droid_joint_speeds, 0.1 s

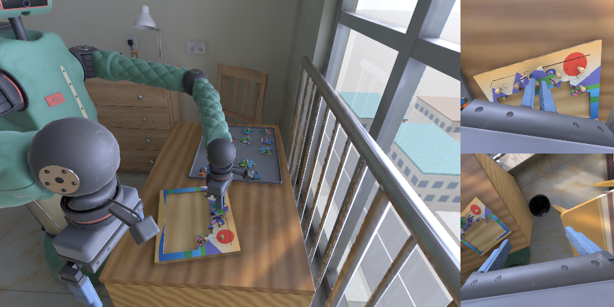R joints 107 63 -95 81 -84 101 -162, 828 -596 324, 0 0 -100, 0 -100 0, 110. L joints 86 5 -92 69 -93 86 -120, 870 -185 71, 0 0 -100, -7 -100 0, 10. Torso joints 562. Base. Camera 1053 -780 702, -21 80 -56, 96 26 2

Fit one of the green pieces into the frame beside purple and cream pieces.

[0.00, 0.00, 0.00, 0.00, 0.00, 0.00, 0.01, 0.00, -0.03, -0.24, -0.02, -0.08, 0.00, -0.04, -0.53, 1.00, 0.000, 0.000, 0.000, 0.00]
